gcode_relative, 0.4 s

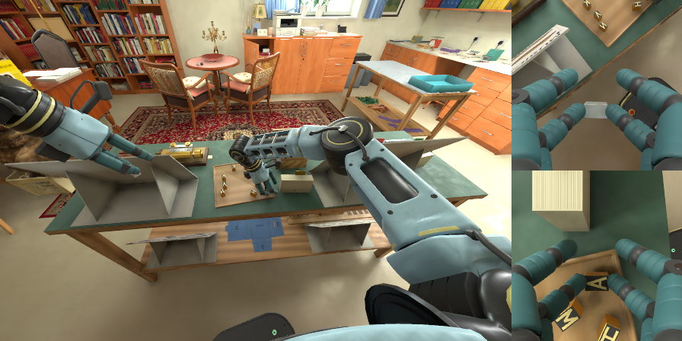R 530 -215 39, -14 -45 -88, -95 31 0, 32, tips 19 -24 131, 19 24 131, -19 18 131, -19 -17 131. L 472 138 330, 30 -36 -88, -77 -63 0, 32, tips 19 24 131, 19 -24 131, -19 -19 131, -19 16 130. Base. Head -18 45. Camera 132 -24 569, 68 -22 -70, -30 -95 0

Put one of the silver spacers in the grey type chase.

T1 G91 G1 X5.3 Y0.7 Z64.9 A-0.1 B-0.4 C7.4 S32.5
T2 G91 G1 X0.0 Y0.0 Z0.0 A0.0 B0.0 C0.0 S32.4
